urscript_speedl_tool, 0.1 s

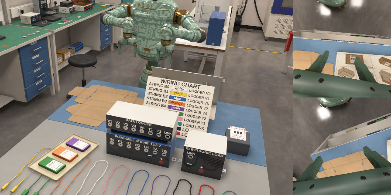R -104 672 1938, -1 100 -3, 92 -1 -39, 110. L 153 671 1821, -1 100 0, 91 1 -41, 70. Base. Camera 893, 2 46 89, 100 -5 0

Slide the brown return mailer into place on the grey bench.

speedl(in_tool([0.011, 0.002, -0.006, 0.02, 0.03, 0.07]), a=5) # right
rq_move(0) # right
speedl(in_tool([0.000, 0.000, 0.000, 0.00, 0.00, 0.00]), a=5) # left
rq_move(93) # left
set_base([0.000, 0.000, 0.00])
